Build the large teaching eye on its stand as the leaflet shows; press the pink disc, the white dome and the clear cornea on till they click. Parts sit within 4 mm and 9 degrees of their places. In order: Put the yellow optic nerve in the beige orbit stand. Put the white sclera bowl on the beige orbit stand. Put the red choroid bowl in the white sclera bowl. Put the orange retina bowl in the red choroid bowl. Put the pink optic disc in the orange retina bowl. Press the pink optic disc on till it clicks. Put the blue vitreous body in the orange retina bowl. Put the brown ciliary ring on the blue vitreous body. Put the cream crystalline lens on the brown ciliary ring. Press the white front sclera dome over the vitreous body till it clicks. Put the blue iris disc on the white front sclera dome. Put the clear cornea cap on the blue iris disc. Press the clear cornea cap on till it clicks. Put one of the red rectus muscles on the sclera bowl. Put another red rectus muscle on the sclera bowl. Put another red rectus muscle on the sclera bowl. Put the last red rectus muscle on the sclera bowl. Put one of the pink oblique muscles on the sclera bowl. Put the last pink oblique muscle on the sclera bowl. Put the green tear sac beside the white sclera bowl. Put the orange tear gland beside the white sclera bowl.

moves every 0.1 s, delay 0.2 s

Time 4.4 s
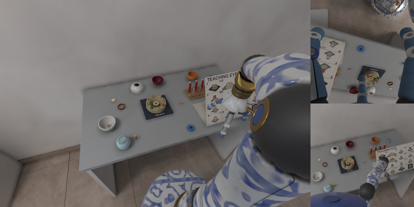C547 R574620342500600500400500493142t500418647i571541647m429541647e541531272 E496547

hold
R495502502500499500500t500506500i495497500m505497500
R487505505500498500500t500512500i490494500m510494500
R474510510500496500500t500511500i490494500m510494500
R461516516500494500500t500509499i491495499m509495499
R451520519500492500500t500506500i491495500m509495500
R445523521500491500500t500505500i490495500m510495500
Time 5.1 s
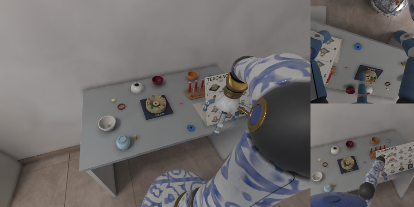C547 R567623345500600500401500489124t500430647i561535647m439535647e540531273 E496547

R443523520500491500500t500506500i490494500m510494500
R442524518500491501500t500507500i490494500m510494500
R441524516501491501500t500508500i490494500m510494500
R440524513501491501500t500508500i490494500m510494500
R439523510501491501500t500508500i490494500m510494500
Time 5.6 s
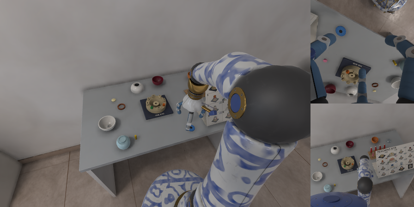C547 R538635355501600499404500473096t500439647i547527647m453527647e538532283 E496547

R439523508500490501500t500508500i490494500m510494500
R439524504500490500500t500509500i489494500m511494500
R439524500500491500500t500510500i489494500m511494500
R439524496501491501500t500512500i489494500m511494500
R440525494501491501500t500512500i490494500m510494500
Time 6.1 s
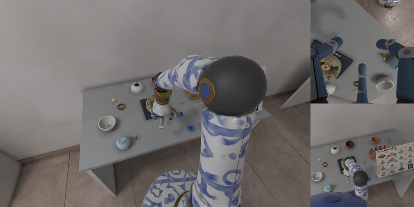C547 R506647359501600499410501457065t500452647i532518647m468518647e532537296 E496547

R443527494501491501500t500512500i495497500m505497500
R449530495500492501500t500512500i496497500m504497500
R463529496500495501500t500510500i499499500m501499500
R479525498500497501500t500504498i492495497m508495497
R492516500t500502500i499499500m501499500
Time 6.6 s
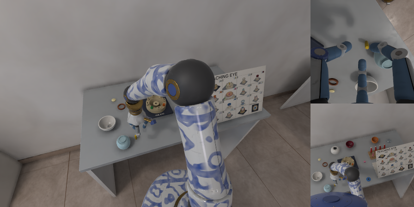C547 R477662356501600499417500444037t500471647i521512647m478512647e519545309 E496547

R498507500t500503499i497498499m503498499
R500501500501500500500t500509498i492496497m508496497
Rt500501500i502501500m498501500
R501500500t500500501i503502501m497502501
R501505500
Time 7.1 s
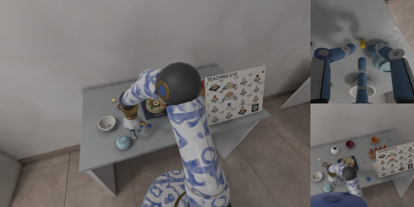C547 R473667356500600500418500443021t500479645i515508645m485508645e514549313 E496547

R500512499
R499517499
R499518500
R500513500
R501506500
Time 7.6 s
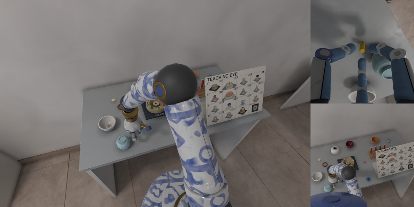C547 R473673355500600500418500443029t500477646i519511646m481511646e513551314 E496547

hold
R500500500
hold
Rt500506500i495497500m505497500
Rt500511500i491495500m509495500
Rt500504499i494497498m506497498
Rt500501500i499499500m501499500
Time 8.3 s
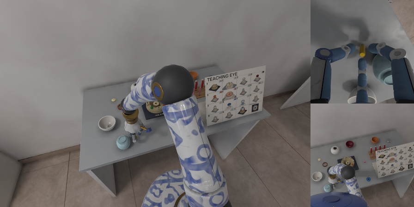C547 R473675355500600500418500443028t500478647i519511647m481511647e512552316 E496547

Rt500503500i497499500m503499500
Rt500507498i493496497m507496497
Rt500501500i499499500m501499500
Rt500501499i498499499m502499499
Rt500507497i492495496m508495496
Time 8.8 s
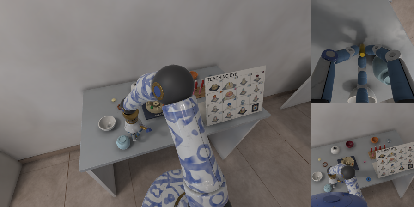C547 R473675355500600500418500443011t500487646i511507646m488507646e512552316 E496547

Rt500514493i484491490m516491490
Rt500515492i482490488m518490488
hold
Rt500513493
hold
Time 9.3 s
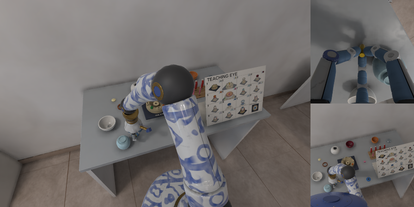C547 R473675355500600500418500443006t500488645i509506645m491506645e512552316 E496547

R500497500
R500492500
R501483502
R503475506
R509470518
R516468533
R522473547
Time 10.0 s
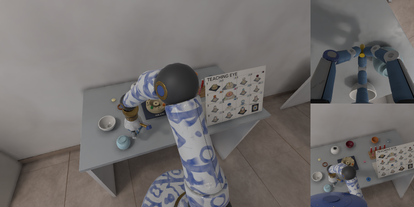C547 R474669357500600500418500443006t500488645i509506645m491506645e514550314 E496547

R526481554
R527489557
R528493559
R528496559
R528498559
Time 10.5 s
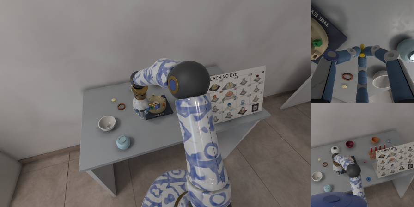C547 R485657380500600500418500443006t500488645i509506645m491506645e522553320 E496547

R526499556
R524502553
R519506542
R512511527
R505510513501500500500
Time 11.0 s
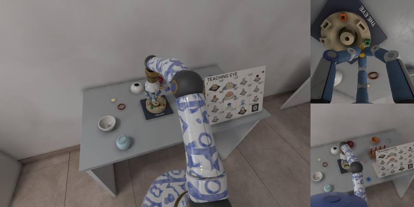C547 R499656410500600499418500443006t500488645i509506645m491506645e526571336 E496547

hold
R500501501
hold
hold
R500505500
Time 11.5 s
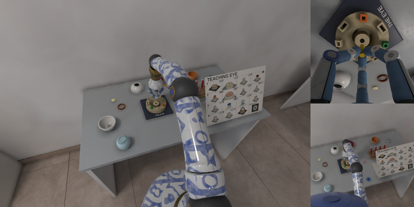C547 R502659417500600500418500443006t500488645i509506645m491506645e526580341 E496547

R501512500
R501516500
R500514500
R500511500
R500508500
